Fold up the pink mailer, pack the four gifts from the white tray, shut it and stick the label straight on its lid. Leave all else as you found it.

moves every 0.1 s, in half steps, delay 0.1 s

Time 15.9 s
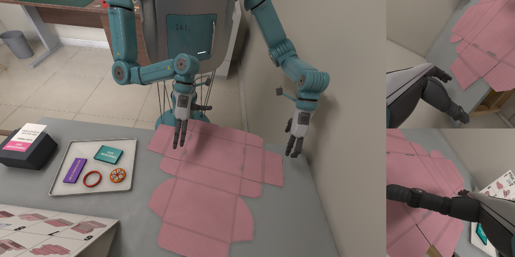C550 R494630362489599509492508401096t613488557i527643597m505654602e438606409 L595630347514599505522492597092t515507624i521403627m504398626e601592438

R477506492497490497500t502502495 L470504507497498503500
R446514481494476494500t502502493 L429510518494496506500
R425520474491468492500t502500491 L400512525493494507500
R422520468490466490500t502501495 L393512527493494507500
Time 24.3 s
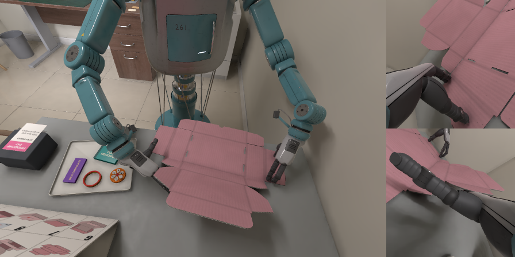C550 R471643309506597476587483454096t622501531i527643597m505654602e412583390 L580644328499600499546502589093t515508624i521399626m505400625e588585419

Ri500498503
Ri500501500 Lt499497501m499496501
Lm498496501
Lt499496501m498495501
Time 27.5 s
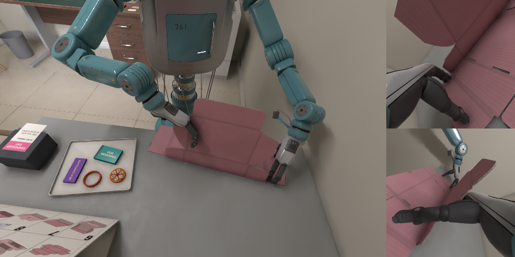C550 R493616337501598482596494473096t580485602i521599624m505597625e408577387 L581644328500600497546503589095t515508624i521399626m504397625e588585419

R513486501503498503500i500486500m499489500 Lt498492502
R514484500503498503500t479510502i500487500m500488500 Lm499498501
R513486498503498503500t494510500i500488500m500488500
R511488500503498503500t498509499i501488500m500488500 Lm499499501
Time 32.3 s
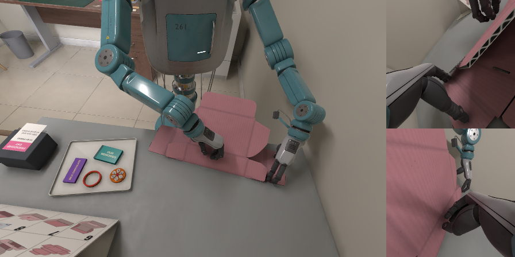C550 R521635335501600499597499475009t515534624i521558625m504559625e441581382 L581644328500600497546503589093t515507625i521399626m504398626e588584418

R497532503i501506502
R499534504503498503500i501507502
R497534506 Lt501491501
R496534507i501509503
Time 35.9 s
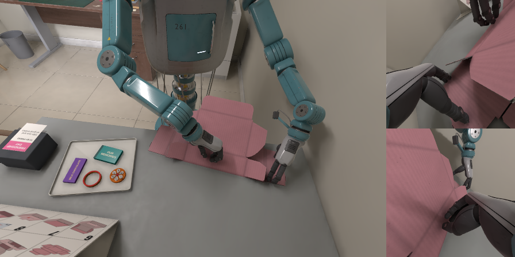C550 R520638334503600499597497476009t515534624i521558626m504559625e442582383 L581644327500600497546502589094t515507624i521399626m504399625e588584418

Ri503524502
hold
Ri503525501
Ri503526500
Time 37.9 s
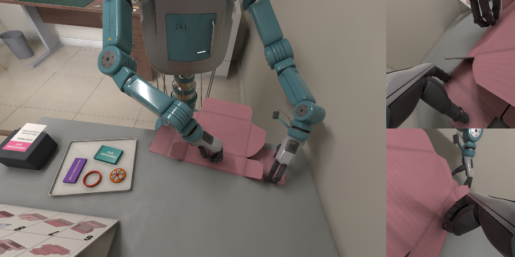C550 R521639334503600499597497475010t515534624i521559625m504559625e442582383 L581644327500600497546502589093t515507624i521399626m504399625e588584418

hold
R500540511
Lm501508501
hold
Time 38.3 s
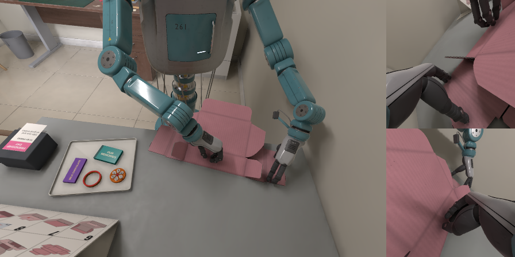C550 R521639334503600499597497475010t515534624i521559625m504559625e442582383 L580644327500600497546502589093t515507624i521399626m504399625e588584418

Lt501493502
R499540513
Ri503519503 Lt501492502
hold
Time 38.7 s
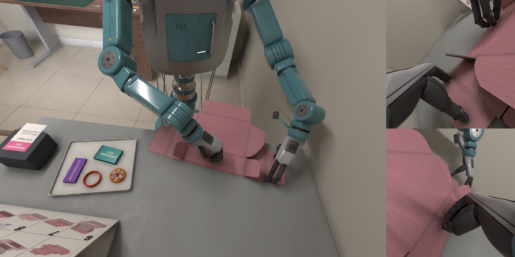C550 R521640334503600499597497475010t515534624i521559625m504559625e442583383 L580644327500600497546502589093t515507625i521399626m504399625e588584418

hold
Lm500508501
hold
Lt501493501
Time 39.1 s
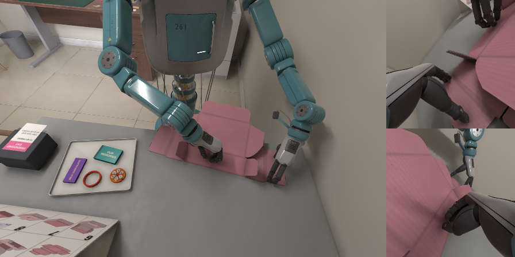C550 R521640334502600499597497475010t515534624i521560625m504559625e442583384 L581644327500600497546502589093t515507625i521399626m504399625e588584418

hold
hold
hold
Ri503517503
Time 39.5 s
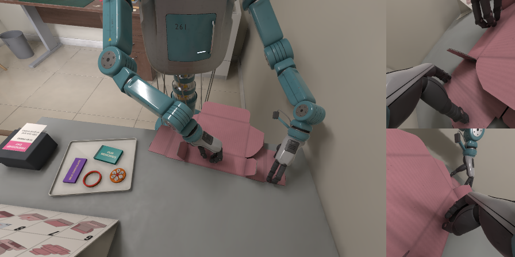C550 R521640334502600499597497475010t515534624i521560625m504559625e442583384 L580644327500600498546502589093t515507624i521399626m504399625e588584418

hold
hold
hold
Lt502492502
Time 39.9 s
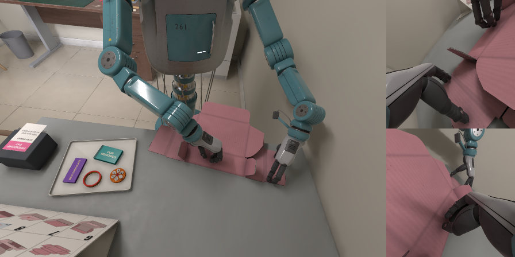C550 R521640334502600499597497475010t515534624i521560625m504559625e442583384 L580644327500600498546502589094t515507624i521399626m504399625e588584418

Lt502491502m501508502
hold
R499526510 Lt502490502
R496514507504498510500i502516504
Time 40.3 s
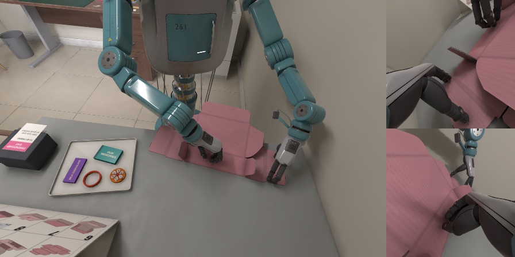C550 R521640334502600499597497475011t515534624i521560625m504559625e442583384 L581644327500600497546502589093t515507624i521399626m504399625e588584418

R492502503i502515503
R486492494504498507500
R477488483i501509501 Lm500508501
R467488471i501503500
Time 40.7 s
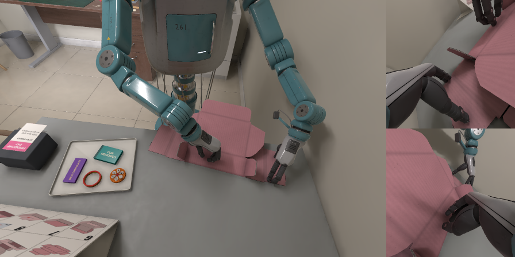C550 R518638334498600501597502476016t515534624i523572628m504559625e441582383 L581644327500600497546502589093t516507624i521399626m505399625e588584418

R457492466i500497500 Lt501490502m499508501
R454496467i499494499
R440498472500502500500i498489498
R421496481500506500500i498489497 Lt501490502
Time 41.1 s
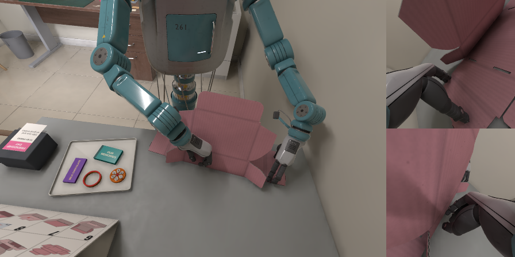C550 R509636328498600501597502476015t515534624i522570628m504559625e438579381 L581644327500600498546502589093t516507624i521399626m504399625e588584418

R407494495501508501500i499492498
R401492510501510501500 Lt500490502
R401492521500512500500
R400494528500514500500e396494538
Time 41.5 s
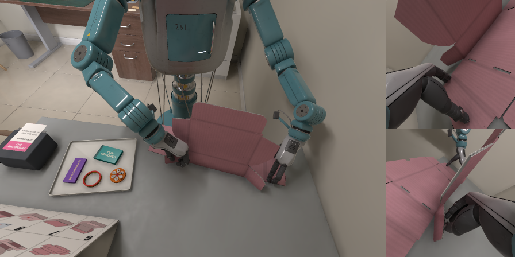C550 R489634328497600501595503470010t515534624i521560626m504559625e422580384 L581644327500600498546502589093t516507624i521399626m504399625e588584418

R401494529503514500500 Lm499507502
R403492531503514500500
R425494525501510501500
R463498512 Lt500491502
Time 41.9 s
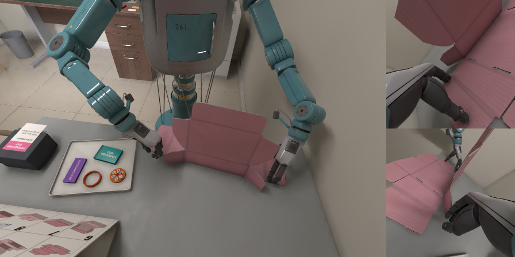C550 R468632334498600501592502460010t515534624i521560626m504559625e401578393 L581644327500600497546502589093t515507624i521399626m504399625e588584418

hold
Lm500507501
hold
R501494493500500497500
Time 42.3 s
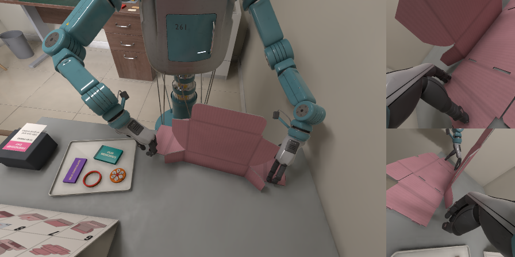C550 R465632335497600501591503460010t515534624i521560626m504559625e397577395 L580644327500600497546503589093t515507625i521399626m504399625e588584418

R503480486499502496500
R501476484499502496500
hold
hold
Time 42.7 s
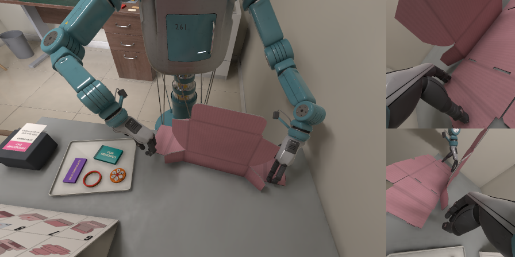C550 R466628333500600500591500459010t515534624i521560626m504559625e397576395 L580644327500600497546502589093t515507625i521399626m504399625e588584418

hold
Lm500506502
Lt501492502
hold
R503504497
hold
Lm499505501
R501502499 Lt500493501
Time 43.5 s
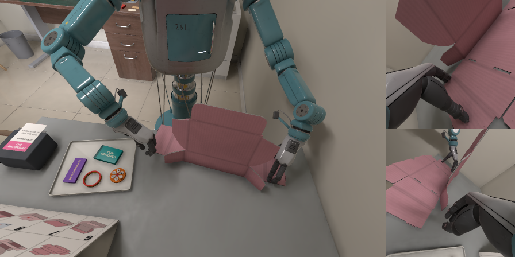C550 R466628333500600500591500459010t515534624i521560626m504559625e397576395 L581644327500600497546503589092t515506625i521399626m504399626e588584418

R503500506t500497500i500502500m500503500 L500526511
R508494544500504500500t500492500i500508500m500508500 L493494516504494499500
R516488583500510500500t500486500i500513500m500513500 L485460521501488501500
R539486594500512500500t500483500i500516500m500516500 L468448524494478503500t501498501
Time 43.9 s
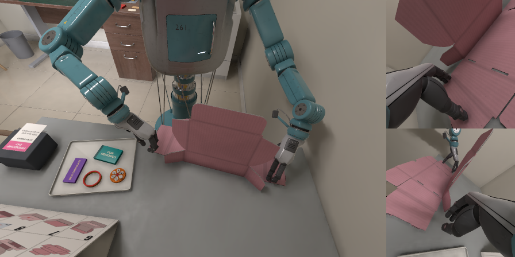C550 R467627339500600500590500457020t515530624i521564626m504565625e394576396 L580642329500600498544501590086t515501625i521399626m503402626e589586420

R563488576500510500500t500486500i500513500m500513500 L455460529490470502500t500505499m501497499
R588498530501508499500m500508500 L448482533489466503500t500507499m501495499
R605504493501508499500 L449486534487466504500
R611504475500506500500 L449486540484468504500
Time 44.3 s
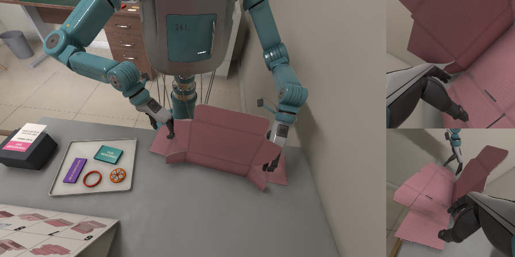C550 R481625351501600500587500451050t515514625i521579626m504579625e395579399 L571634335499600491523509597091t515506625i521399626m504400626e592593431

R611508472501504501500 L452486551482470504500
R609520469501504501500 L460490573479474504500
R599536471 L468496592475482503500
R573560471501500504500 L476500605470488502500
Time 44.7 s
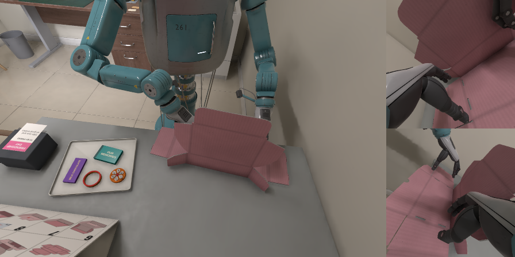C550 R504628345500600502585501448051t515513625i521580626m504580625e417585390 L561631347500597476503524597093t515507625i521399626m504399625e588604445

R546578475503496506500 L478502608469492500500
R525572483501496504500 L483510601469498500500
R511556489 L485518586466502500500
R503542494 L491526569463504500500
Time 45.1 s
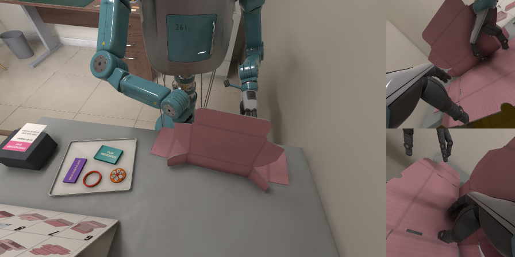C550 R514642341496600503586505449051t515513625i521580626m504580625e432588388 L557631367500589455498545589093t515507624i521399626m504399625e585610474

R499534499i500501500e504504501 L491532555463506500500
R494534503501500504500i500504500 L492550540465508499500
R492532503i500506501m500504501 L492562523467506499500
Ri500508501m500505501 L487556496475504500500
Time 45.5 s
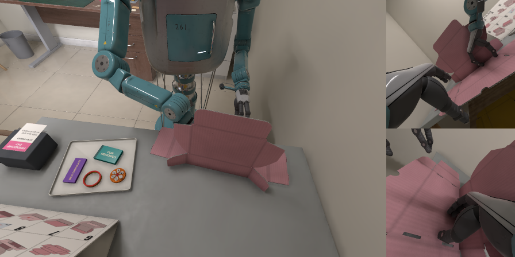C550 R515643340499600501586502449047t515513625i521575624m504577624e433588388 L555638377498574433502567574093t515507624i521399626m504399625e572609496

Ri500509502m500506502 L483540469482502502500
Ri500510502m500506502 L484522451489500500500
Rt501500500m500507502 L485506452494500500500
Ri500512501 L491480469
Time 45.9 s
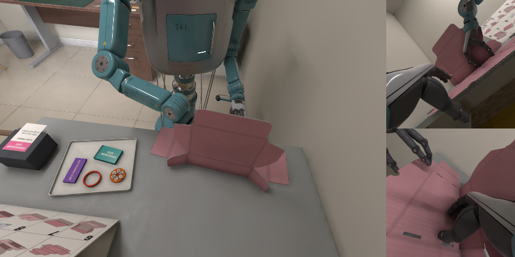C550 R515643340499600501586501449048t515514624i521575625m504578625e433589388 L552644371497565424502576565093t515507624i521399626m504399625e555612492

Ri500513501m500507502 L498460484
Rm500507502 L498450487
Ri500514501m500508502 L496450479503498500500
Ri501515500 L494456466508496500500
